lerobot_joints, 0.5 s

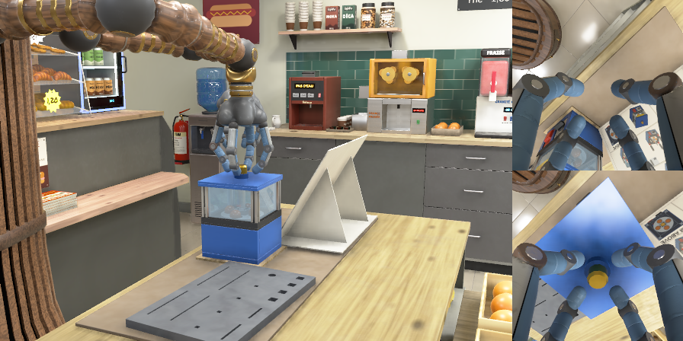R joints 30 91 -101 104 88 -80 84, 645 -51 243, 0 -1 -100, 98 -18 0, 55, tips 0 -37 178, 38 0 179, 0 38 179, -37 1 178. L joints 58 86 -97 120 83 -86 -44, 584 254 259, 0 0 -100, 28 96 0, 56, tips 0 38 179, 38 0 179, 0 -38 179, -38 0 179. Torso joints 512. Base. Camera 890 -1459 493, -14 97 -18, 99 14 -1
{"right_j1.pos": 29.7, "right_j2.pos": 90.8, "right_j3.pos": -101.1, "right_j4.pos": 103.7, "right_j5.pos": 87.9, "right_j6.pos": -79.5, "right_j7.pos": 84.4, "right_grip.pos": 28, "right_thumb_x.pos": 0.0, "right_thumb_y.pos": -36.9, "right_thumb_z.pos": 178.4, "right_index_x.pos": 38.2, "right_index_y.pos": 0.0, "right_index_z.pos": 178.7, "right_middle_x.pos": -0.1, "right_middle_y.pos": 37.7, "right_middle_z.pos": 178.9, "right_ring_x.pos": -37.4, "right_ring_y.pos": 0.8, "right_ring_z.pos": 178.5, "left_j1.pos": 58.3, "left_j2.pos": 86.2, "left_j3.pos": -96.5, "left_j4.pos": 120.0, "left_j5.pos": 83.4, "left_j6.pos": -86.0, "left_j7.pos": -44.0, "left_grip.pos": 29, "left_thumb_x.pos": 0.0, "left_thumb_y.pos": 37.6, "left_thumb_z.pos": 178.7, "left_index_x.pos": 37.6, "left_index_y.pos": 0.3, "left_index_z.pos": 178.9, "left_middle_x.pos": -0.1, "left_middle_y.pos": -37.7, "left_middle_z.pos": 179.0, "left_ring_x.pos": -37.6, "left_ring_y.pos": 0.1, "left_ring_z.pos": 178.6, "t1.pos": 512.4, "forward.pos": 0.0, "left.pos": 0.0, "turn_left.pos": 0.0}

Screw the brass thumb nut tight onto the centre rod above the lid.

{"right_j1.pos": 32.1, "right_j2.pos": 94.0, "right_j3.pos": -99.2, "right_j4.pos": 106.5, "right_j5.pos": 91.0, "right_j6.pos": -80.6, "right_j7.pos": 81.4, "right_grip.pos": 28, "right_thumb_x.pos": 0.0, "right_thumb_y.pos": -37.1, "right_thumb_z.pos": 179.2, "right_index_x.pos": 36.9, "right_index_y.pos": -0.1, "right_index_z.pos": 178.8, "right_middle_x.pos": 0.1, "right_middle_y.pos": 38.0, "right_middle_z.pos": 178.3, "right_ring_x.pos": -37.0, "right_ring_y.pos": -0.1, "right_ring_z.pos": 178.4, "left_j1.pos": 58.3, "left_j2.pos": 86.6, "left_j3.pos": -96.0, "left_j4.pos": 120.2, "left_j5.pos": 83.9, "left_j6.pos": -86.3, "left_j7.pos": -43.9, "left_grip.pos": 29, "left_thumb_x.pos": 0.0, "left_thumb_y.pos": 37.5, "left_thumb_z.pos": 178.7, "left_index_x.pos": 37.8, "left_index_y.pos": 0.3, "left_index_z.pos": 178.7, "left_middle_x.pos": -0.2, "left_middle_y.pos": -38.1, "left_middle_z.pos": 178.9, "left_ring_x.pos": -37.3, "left_ring_y.pos": 0.3, "left_ring_z.pos": 178.4, "t1.pos": 507.0, "forward.pos": 0.2, "left.pos": 0.0, "turn_left.pos": 0.0}
